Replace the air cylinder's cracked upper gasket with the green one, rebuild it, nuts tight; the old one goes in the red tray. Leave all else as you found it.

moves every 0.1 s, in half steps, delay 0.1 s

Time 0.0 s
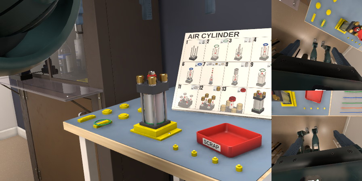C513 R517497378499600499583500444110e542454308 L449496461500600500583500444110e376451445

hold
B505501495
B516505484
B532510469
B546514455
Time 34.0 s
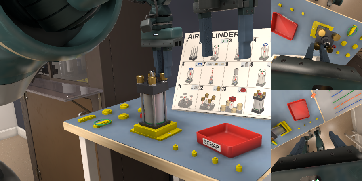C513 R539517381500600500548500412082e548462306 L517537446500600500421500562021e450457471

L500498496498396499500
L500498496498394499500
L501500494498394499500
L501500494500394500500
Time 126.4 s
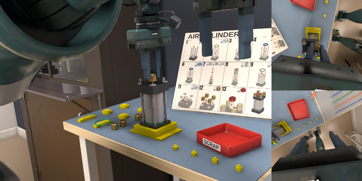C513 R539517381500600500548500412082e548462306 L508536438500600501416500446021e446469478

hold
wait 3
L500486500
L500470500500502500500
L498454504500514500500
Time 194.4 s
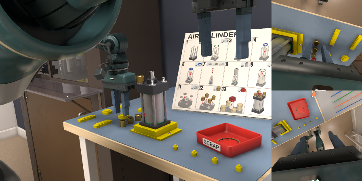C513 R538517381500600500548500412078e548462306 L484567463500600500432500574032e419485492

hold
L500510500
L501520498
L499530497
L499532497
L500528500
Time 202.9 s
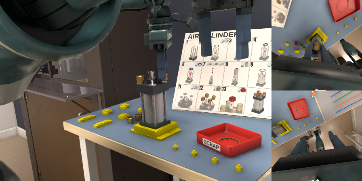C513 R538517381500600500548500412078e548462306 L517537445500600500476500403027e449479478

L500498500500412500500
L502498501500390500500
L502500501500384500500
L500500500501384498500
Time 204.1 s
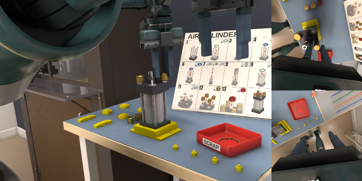C513 R538517381500600500548500412078e548462306 L517537445500600500594500535027e449476477

L500498500501384498500
L500500500500384500500e499484497
L500500500500384500500
L500500500501384498500
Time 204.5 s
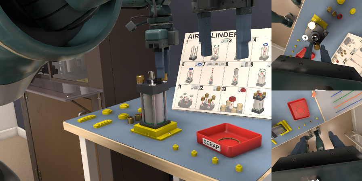C513 R538517381500600500548500412078e548463306 L517537445500600500537500593027e449475477

L499500497501384498500
L500500500500384500500
L500498500500384500500
L500500500500384500500
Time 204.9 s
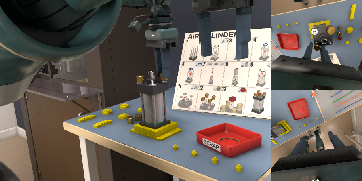C513 R538517381500600500548500412078e548463306 L517537445500600500456500590027e449473477

L498500499500384500500
L500500500501384498500
L501500498501384498500
L501500498500384500500e501480494
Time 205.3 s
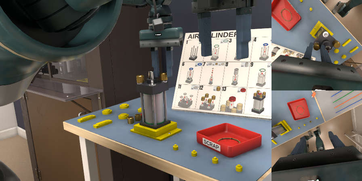C513 R538517381500600500548500412078e548463306 L517537445500600500404500529027e449471476

L500498500500386500500
L500498500500384500500
L498500499500392500500
L500500500500430500500
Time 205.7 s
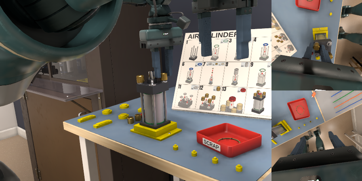C513 R538517381500600500548500412078e548463306 L517536445500600500414500449027e449467475

L500500500500472500500
hold
L500500500500500500494
hold
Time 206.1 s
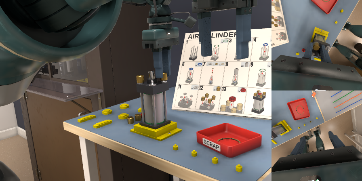C513 R538517381500600500548500412078e548463306 L517537445500600500434500425027e449466475

L500500500
L498500499500502500494
hold
hold
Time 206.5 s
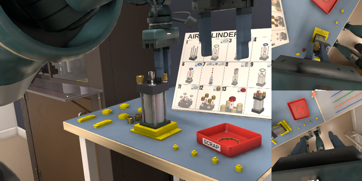C513 R538517381500600500548500412078e548463306 L517537445500600500434500425021e449466475

hold
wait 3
L498500499500546500500
L498500499499592502500
L498500499499614502500
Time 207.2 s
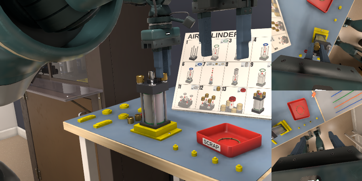C513 R538517381500600500548500412078e548463306 L517537445500600500420500440020e449466475

L498500499499616502500
L498500499500616500500
L498500499500616500500
L498500499499616502500
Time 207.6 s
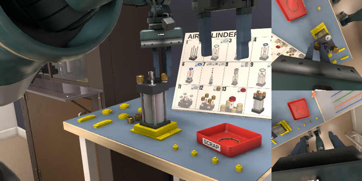C513 R538517381500600500548500412078e548463306 L517537445500600500402500518020e449470476

L500500500499616502500
L500500500499616502500
L500500500500616500500
L500500500500616500500
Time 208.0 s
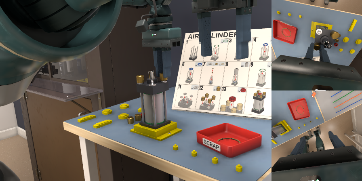C513 R538517381500600500548500412078e548463306 L517537445500600500447500585020e449473477

L500500500500616500500
L501500498500616500500
L501500498499616502500
L501502498499616502500e500502500
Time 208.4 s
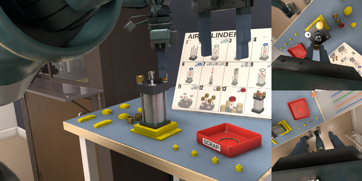C513 R538517381500600500548500412078e548463306 L517537445500600500527500596020e449475477

L501502498500616500500
L501502498498616499500
L501502498497616501500
L499502497499618502500
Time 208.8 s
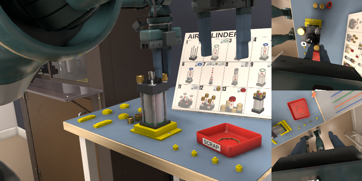C513 R538517381500600500548500412078e548462306 L517537445500600500589500546020e449476477

L499502497499616502500
L499502497499616502500
L499502497499616502500
L499502497499616502500
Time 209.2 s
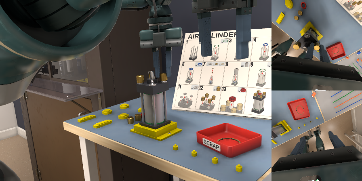C513 R538517381500600500548500412078e548462306 L517537445500600501594500465020e449478478

L499502497499616502500
L499502497499616502500
L499502497499616502500
L499502497499616502500
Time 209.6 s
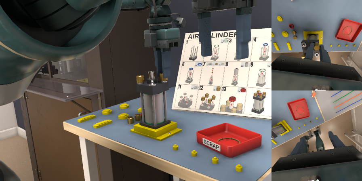C513 R538517381500600500548500412078e548462306 L517537445500600500547500412020e449479478

L498502499499608502510
L498502499499570502506
L498502499499528502500
L500500500
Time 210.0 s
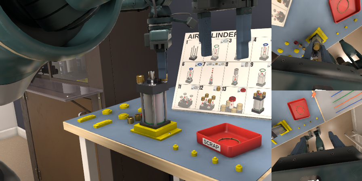C513 R538517381500600500548500412078e548462306 L517537445500600500477500403026e449480478

L500500500500492500500
L500500500500454500500
L500500500501412498500e497490501
L500498500501388498500
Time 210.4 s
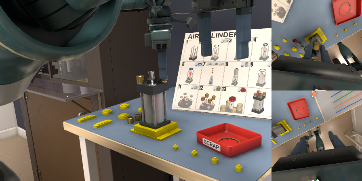C513 R538517381500600500548500412078e548462306 L517537445500600500497500400026e449480478

L500498500500384500500
L500500500500384500500
L502500501500384500500
L500500500500384500500
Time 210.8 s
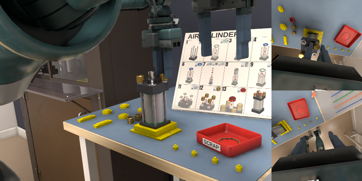C513 R538517381500600500548500412078e548462306 L517537445500600500571500430026e449479478

L500500500500384500500
L500500500501384498500e498486499
L500498500501384498500
L500498500500384500500
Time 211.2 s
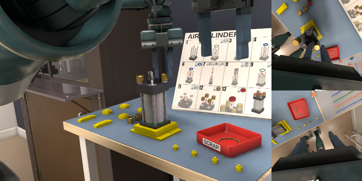C513 R538517381500600500548500412078e548462306 L517537445500600500600500505026e449477478

L500500500500384500500
L500500500500384500500
L500500500501384498500
L500500500501384498500
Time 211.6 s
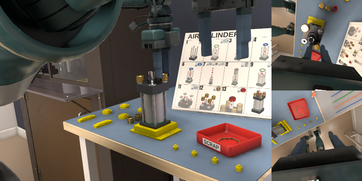C513 R538517381500600500548500412078e548463306 L517537445500600500564500577026e449476477

L500500500500384500500
L500500500500384500500
L500500500500384500500e502484496
L500500500500384500500
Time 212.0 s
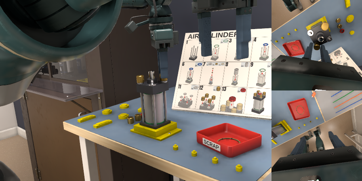C513 R538517381500600500548500412078e548463306 L517537445500600500486500599026e449475477

L500498500500386500500
L500500500500386500500
L498500499500384500500
L498500499500384500500
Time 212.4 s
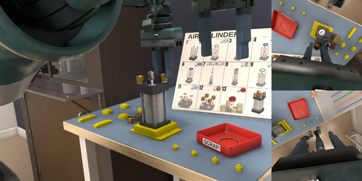C513 R538517381500600500548500412078e548462306 L517537445500600500418500557026e449472477

L500498500501384498500
L500500500502384501500
L500500500500384500500e503480493
L501498498500384500500
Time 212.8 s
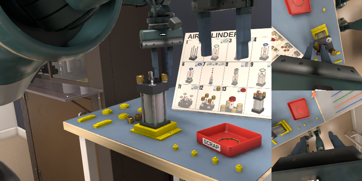C513 R538517381500600500548500412078e548462306 L517537445500600500402500478026e449470476

L499498497500392500500
L500500500500430500500
L499502502500472500500
L500500500
